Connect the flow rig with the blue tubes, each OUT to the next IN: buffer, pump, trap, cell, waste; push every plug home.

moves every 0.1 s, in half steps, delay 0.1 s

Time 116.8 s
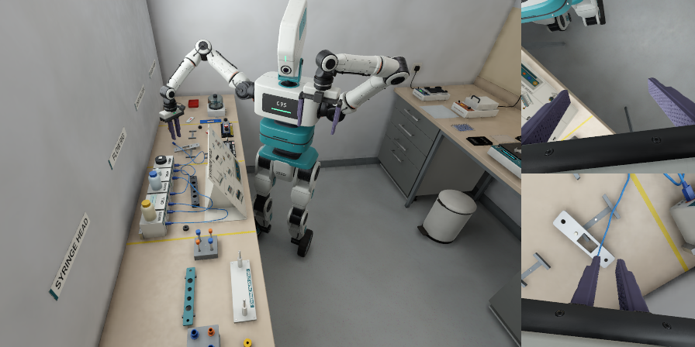C539 R380724600500600499438500422026e425616645 L556650501500600500590500457128e627597521

R462494568500532500500
R465494561500522500500
R471494548503510501500
R481496530503502501500
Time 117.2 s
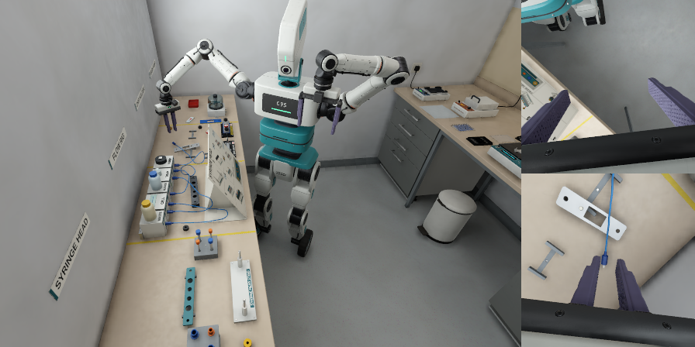C539 R372722613500600499423499436026e427617648 L556650501500600500590500457128e627597521

R491500512
hold
R500500500
hold
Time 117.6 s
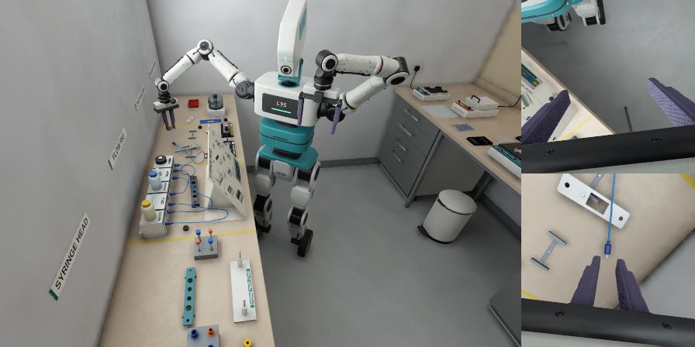C539 R369722618500600500422500438026e427617649 L556650501500600500590500457128e627597521

R500514500
R502538499500498500500
R502562499500496500500
R502576499500494500500
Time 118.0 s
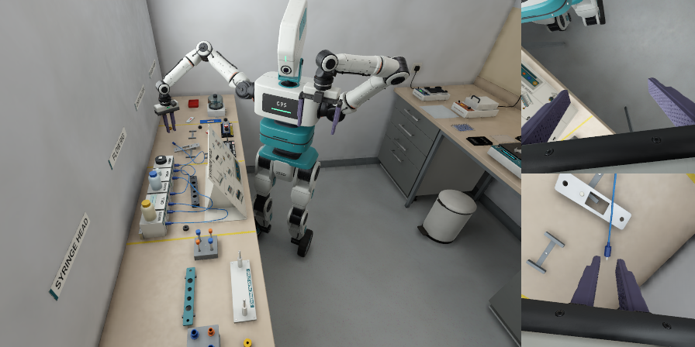C539 R369725618500600500422500437026e426619648 L556650501500600500590500457128e627597521

R502582499
R502578499500498500500
R500564500500498500500
R500544500
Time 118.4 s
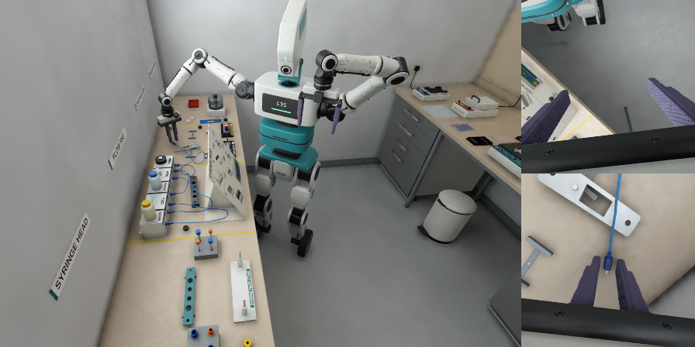C539 R369744618500600500424500435026e420628647 L556650501500600500590500457128e627597521

R501526502
hold
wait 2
R500500500500500500474
hold
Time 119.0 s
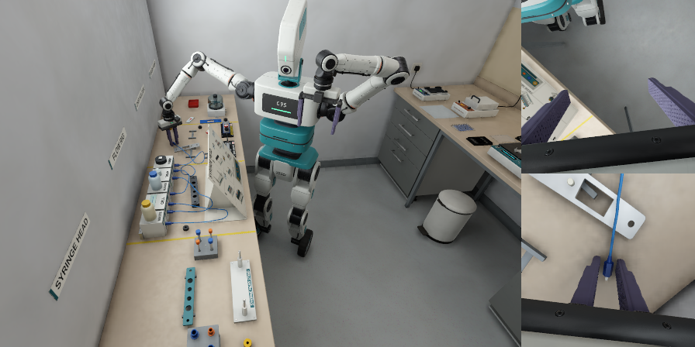C539 R369749618500600500424500435026e418631646 L556650501500600500590500457128e627597521

hold
hold
hold
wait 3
R500476500
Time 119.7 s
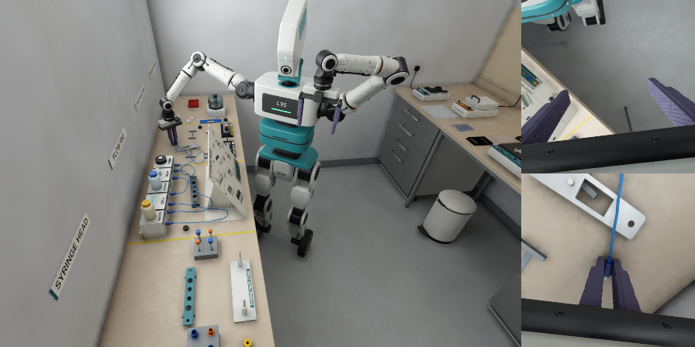C539 R369749618500600500424500435013e418631646 L556650501500600500590500457128e627597521

R498446501
R498420501e524454504
R502406496500498500500
R512404481500488500500
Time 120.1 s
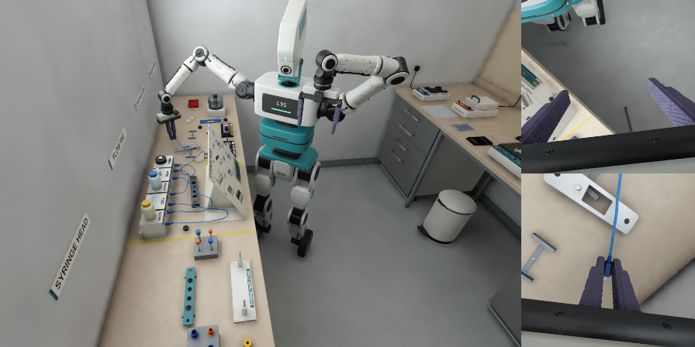C539 R369736618500600500425500434013e421625647 L556650501500600500590500457128e627597521

R522414463499478498500
R536440443499474498500
R548468424500474500500
R554488416502474499500
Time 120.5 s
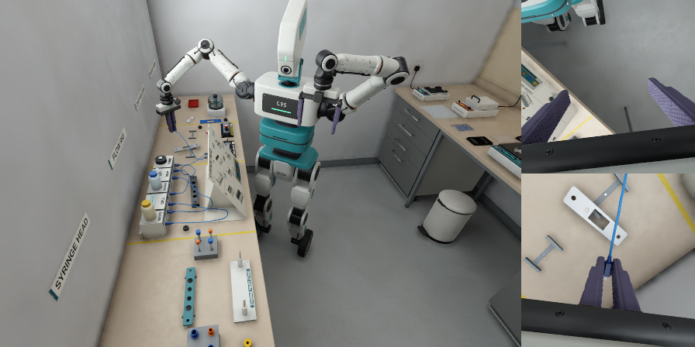C539 R375720608499600500436499423013e428616648 L556650501500600500590500457128e627597521

R555500413499474498500
R554506411499472498500
R554506411499472498500e475508471
R550506409499474498500
